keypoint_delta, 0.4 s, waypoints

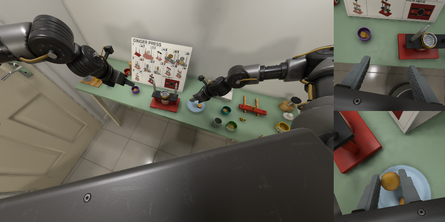R 170 571 450, -43 84 33, 61 0 79, 32. L -201 390 406, 25 85 47, 89 0 -47, 66. Base. Camera 648, 0 85 52, 100 0 0

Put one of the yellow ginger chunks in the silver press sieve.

R373415434542500562552500513 L500500500 B500500500
